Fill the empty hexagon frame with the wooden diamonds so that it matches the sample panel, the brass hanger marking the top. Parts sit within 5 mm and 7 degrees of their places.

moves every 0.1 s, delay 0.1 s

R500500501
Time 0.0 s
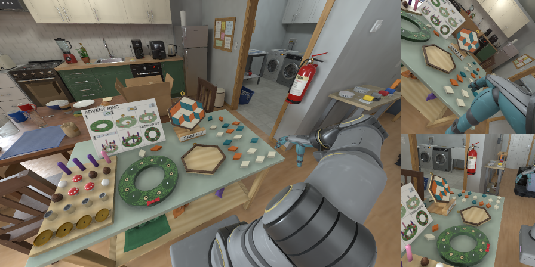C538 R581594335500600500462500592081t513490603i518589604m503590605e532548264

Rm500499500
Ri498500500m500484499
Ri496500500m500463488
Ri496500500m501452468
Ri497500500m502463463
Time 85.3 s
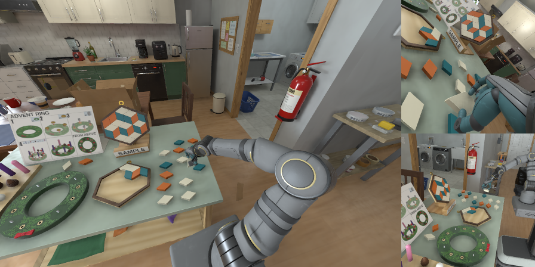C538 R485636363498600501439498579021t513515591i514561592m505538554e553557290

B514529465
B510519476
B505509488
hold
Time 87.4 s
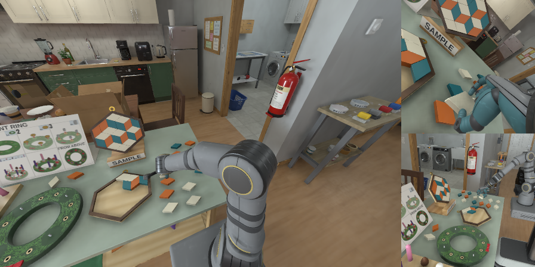C538 R452641348498600500477499597021t513515591i514561592m505538554e520550288

R438509472500523501500e455531546
R442509473500522501500e449534535
R450509475500519501500e451532523
R459509480500516500500
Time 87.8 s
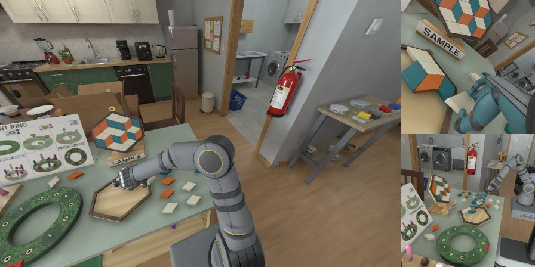C538 R432644339497600501504499600021t513515591i514561592m505538554e507559304

R472510486500510500500
R484511492500506500500
R494509497
hold
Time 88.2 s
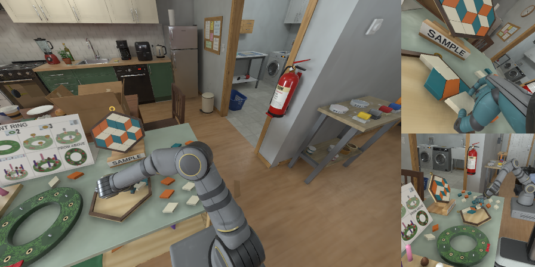C538 R423647334497600502516499599021t513515591i514561592m505538554e494567307

hold
hold
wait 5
R502499502
hold
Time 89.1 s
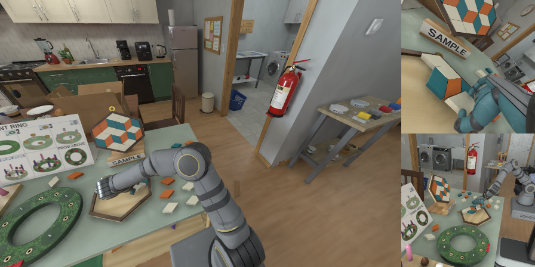C538 R422648334497600502517499599021t513515591i514561592m505538554e493568308

hold
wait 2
R500504501500501500500
R499509501500502500500
R499513502t499503499
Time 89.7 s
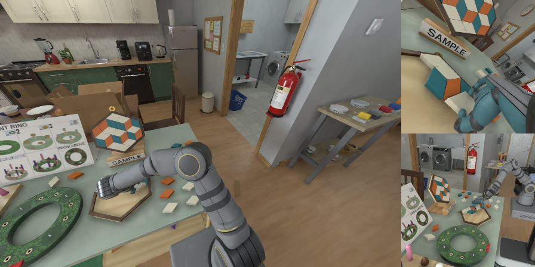C538 R422648334497600502517499599021t513515591i514561592m505538554e493568308

R500513502
R501509503500501501500
R502505504
R501501504
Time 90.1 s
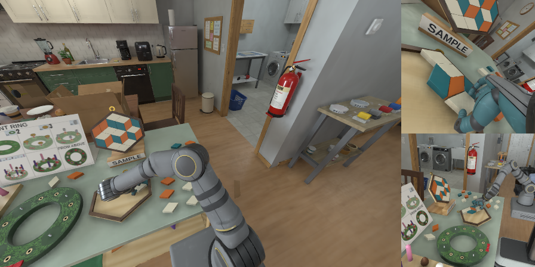C538 R422653335497600502519499598021t513515591i514561592m505538554e491570309

R501500504
hold
hold
hold
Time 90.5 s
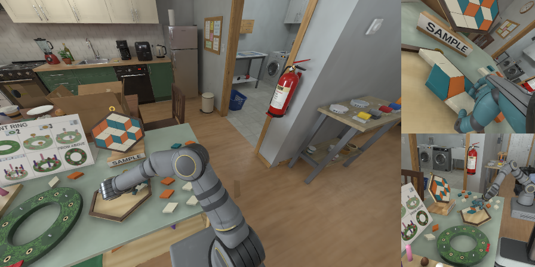C538 R422653336496600502519499598021t513515591i514561592m505538554e491571309

Rt499501499i500497499
Rt499500500i500499500
Rt500499500i500501500
Rt500498500i500502500
R501499501t500497500i500503500
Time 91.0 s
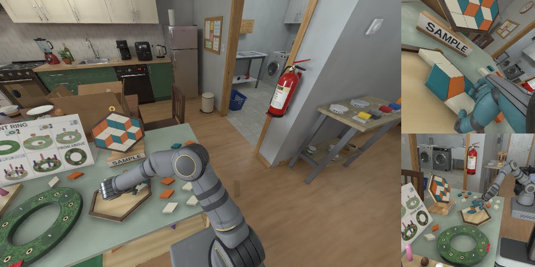C538 R422653336496600502519499598022t513515591i514561592m505538554e491571309

R501497500t500496500i500504500
R503490500t500498500i500504500m500500501
R508483499500499500500i499503500m500499504
R524482496499497499500m500500505
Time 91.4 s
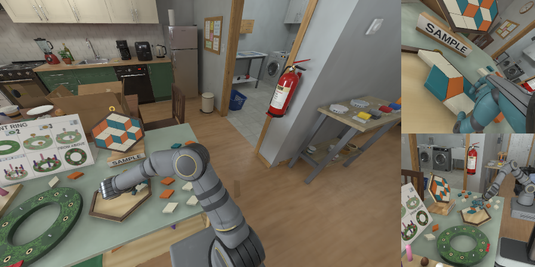C538 R423652336496600502519499598028t513511591i514566592m505538554e492570309

R542486493499495498500m500500505e536472488
R557493491499493498500m500500505e544467481
R563497490499493498500e545466472
R561499490499493498500e540467462
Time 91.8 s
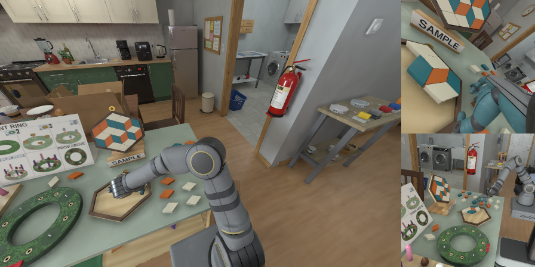C538 R433647334497600501514499599028t513511591i513567592m505537560e502562305

R557501491499494498500e532472456
R546508493499495498500
R534515495499496498500
R519518497
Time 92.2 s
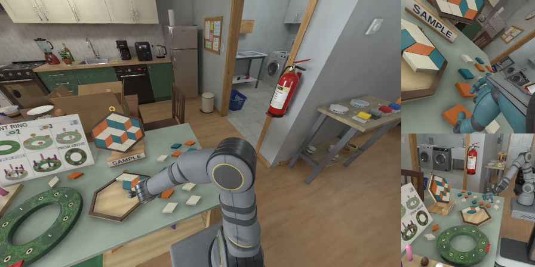C538 R454648331499600500506500600028t513511591i513567592m505537562e514552292

R509517499
R503511500
hold
hold
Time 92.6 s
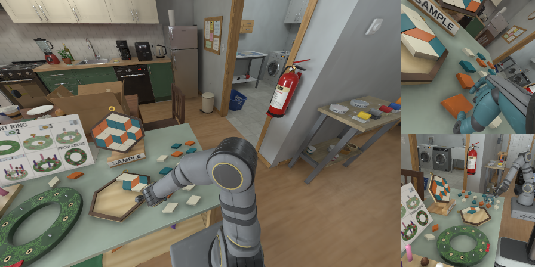C538 R458654330500600500505500600028t513511591i513567592m505537562e514552292

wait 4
R499501499
R498502498501500501500
R498504498
R499505499
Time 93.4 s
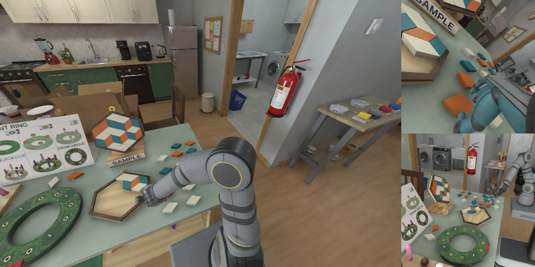C538 R457654330500600500505500600028t513511591i513567592m505537562e513552293

R500507500
R500507500
hold
hold
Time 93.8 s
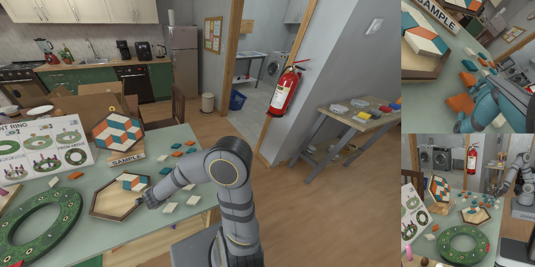C538 R457656329500600501505499600028t513511591i513567592m505537562e512553295

hold
R501500501
hold
Rt501503499i501497499
Rt501506499i501495499
Ri501495500
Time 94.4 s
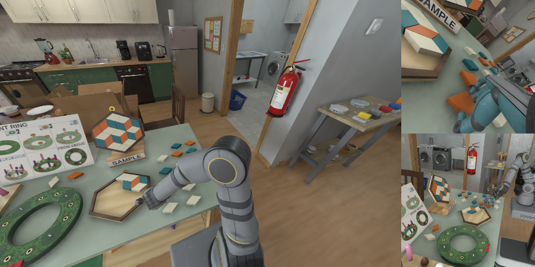C538 R457657329500600501505499600026t513513591i513565591m505537562e512553295

R500500500i500495500
Ri500495500
Rt500498500i500498499
Rt500501500i501497499m500500498
Rm500500497
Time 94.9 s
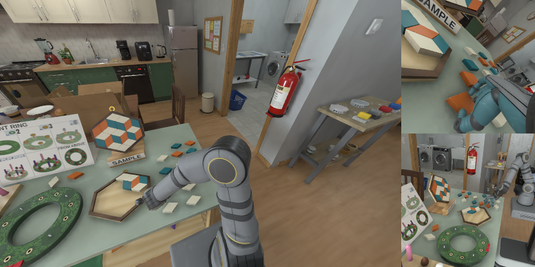C538 R457657329500600501505499600021t514515591i514561592m505537562e512553295

R501498501t500504499i500496499
R501488501t500504499m500500497
R499477501500499500500t500504499i500495499
R494469500500494500500m500500497
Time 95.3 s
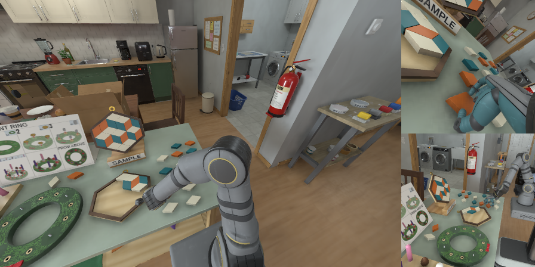C538 R457656329500600500505500600021t514515591i514561591m505537559e513553295

R487468500499488500500
R481477501499481500500
R477488501499478501500m500500498
R476496501499476501500e503501508
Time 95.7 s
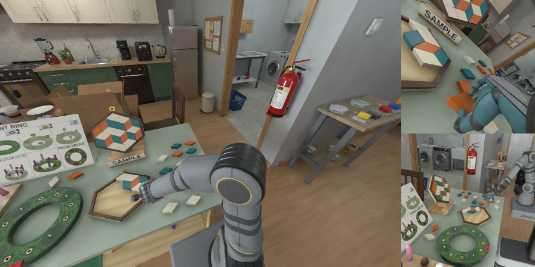C538 R453646329500600500494500600021t514515591i514561592m505537556e515549284

R475499500499475501500
R475499500500475501500
R475500500500475501500
R475500500500475502500
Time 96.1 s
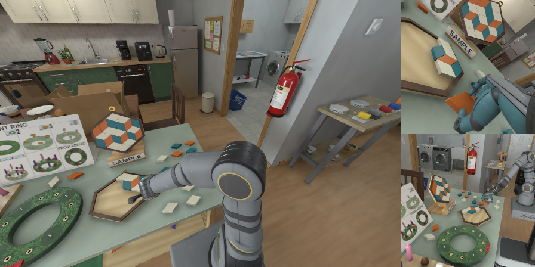C538 R445645329499600499466501594021t514515591i514561592m505537555e516550287

R476500500499475502500
R476499501499476502500
R477499501500478501500
R479500501500480501500
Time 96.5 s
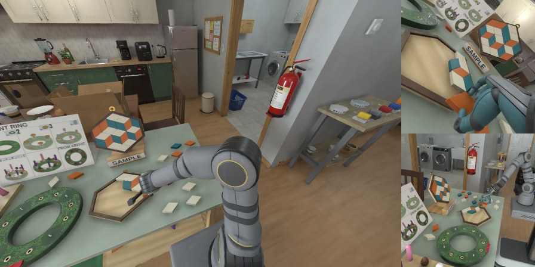C538 R436646329498600498440501580021t514515591i514561592m505537555e516552294

R483501500500483501500e502511523
R489505500500488501500e501510519
R494508500500493501500e498508513
R498508500
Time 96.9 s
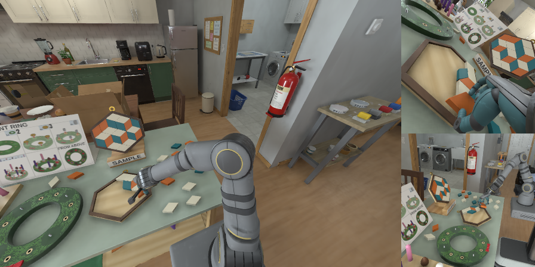C538 R430646329498600498425500566021t514515591i514561592m505537555e517556302

hold
hold
R500500500
hold
hold
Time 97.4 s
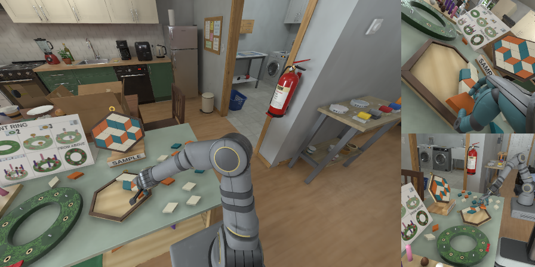C538 R429648329497600498423500564021t514515591i514561592m505537555e516557303

hold
R500504500
R500508500
R500510501
R500507503
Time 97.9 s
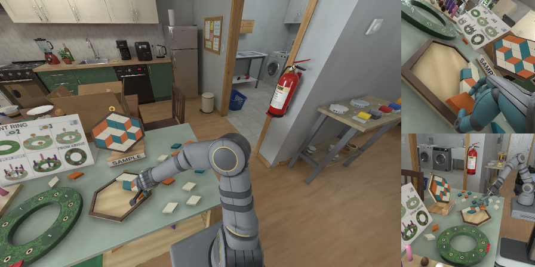C538 R429649328497600498423500564021t514515591i514561592m505537555e515557304

R500504504
R500502503
R500502502
R500503501
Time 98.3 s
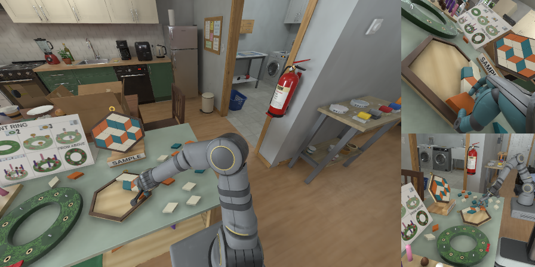C538 R429651329497600498423500564021t514515591i514561592m505537555e514558305

R501504501
R501504500
R501503501
R501501501
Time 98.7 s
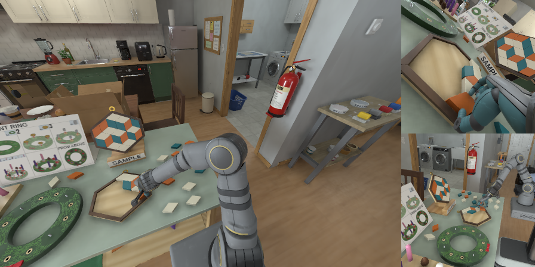C538 R429653329497600498423500564021t514515591i514561592m505537555e514559306

hold
hold
R501500501
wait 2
Rt500503499i501496499
Rt500501500i500499500
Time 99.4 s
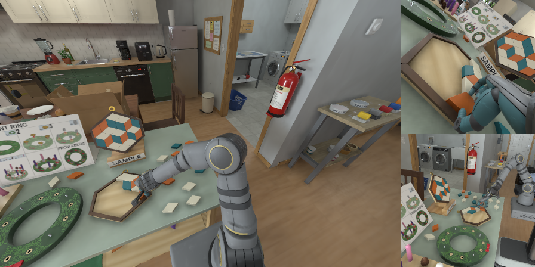C538 R429653330497600498423500564021t514515591i514561592m505537555e514559306

Rt500499500i500501500
Rt500498500
R501499500t500497500i500503500
R501497501t499497500i499505500m500500503
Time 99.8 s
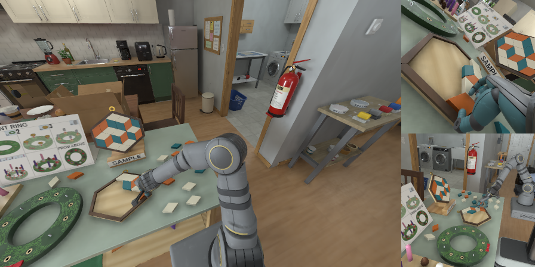C538 R429653330497600498423500564022t514515591i514562592m505537555e514559306

R502489504m500500505
R503481510m500500505
R509482527m500500505
R515488545500499500500
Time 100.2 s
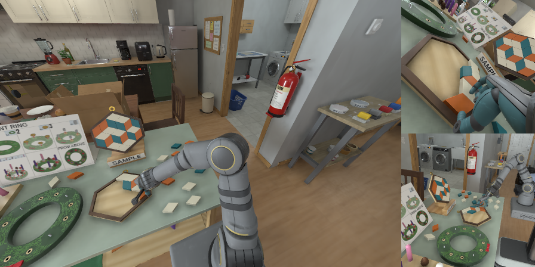C538 R429650331497600498423500564027t513512591i513566592m505537559e515558305

R520495560
R521498566500499500500e527526533
R522499568501499500500e527531534
R523500568501498499500e526534533
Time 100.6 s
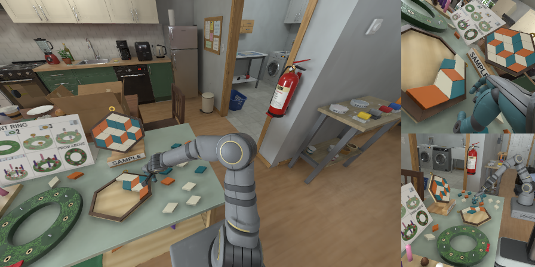C538 R435647347498600497422500563027t513512591i513567592m505537562e522562312

R523500568e522535530
R523500567501498499500e518537528
R522500567e513538525
R522499567e507539523
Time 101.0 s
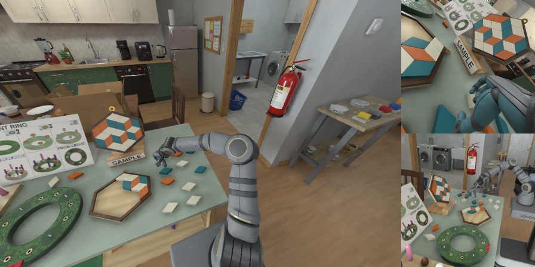C538 R442647370498600498421500562027t513512591i513567592m505537562e530574322

R522500567502499499500e500539521
R522500566
R521500564502498499500
R520501561
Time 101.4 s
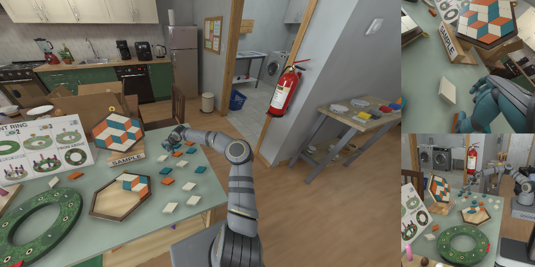C538 R449647393499600499420500560027t513512591i513567592m505537562e532588330

R517506550
R513513538
R508517523
R504517511
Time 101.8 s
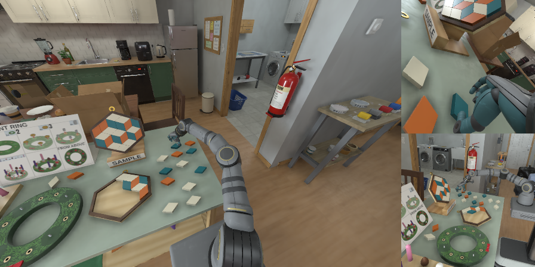C538 R455649410500600499419500559027t513512591i513567592m505537562e524599334

R502511504
hold
hold
R500500500
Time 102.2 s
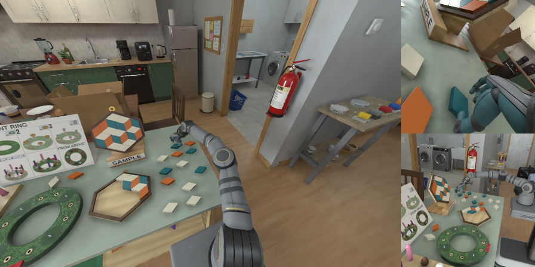C538 R456654413500600500419500559027t513512591i513567592m505537562e522603335

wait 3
R500501498
R499502497500499499500
R500504497
R499505498
